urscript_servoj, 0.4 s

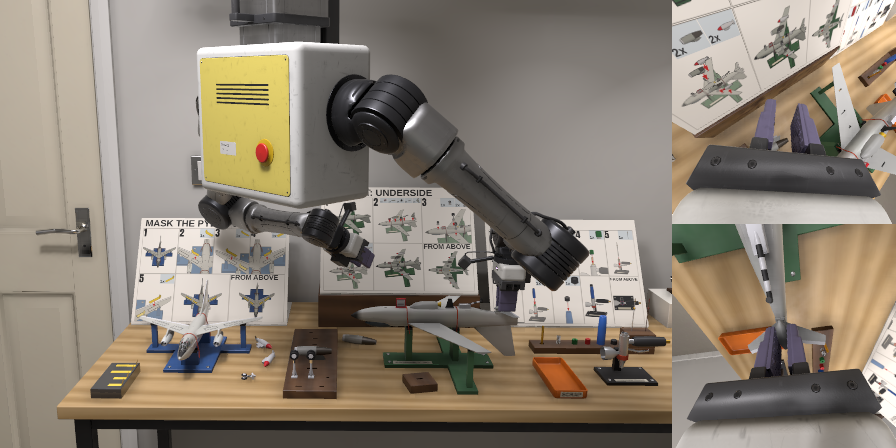R joints 39 34 -60 91 -129 88 91, 494 -201 143, -2 1 -100, 70 72 -1, 12. L joints 27 42 -82 131 -22 -84 -90, 370 134 209, 82 -4 -58, 2 -100 9, 22. Torso joints 692. Base. Camera -791 -967 643, 68 70 -21, 72 -69 0
servoj([0.6843, 0.5969, -1.0393, 1.5969, -2.2466, 1.5396, 1.5838]) # right
rq_move(223) # right
servoj([0.4705, 0.7386, -1.4337, 2.2819, -0.3867, -1.4637, -1.5698]) # left
rq_move(195) # left
set_torso([0.692])
set_base([0.000, 0.000, 0.0000])

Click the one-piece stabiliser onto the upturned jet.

servoj([0.6883, 0.5989, -1.0368, 1.6051, -2.2413, 1.5493, 1.5874]) # right
rq_move(183) # right
servoj([0.4676, 0.7322, -1.4360, 2.2790, -0.3915, -1.4671, -1.5698]) # left
rq_move(187) # left
set_base([0.000, 0.000, -0.0002])
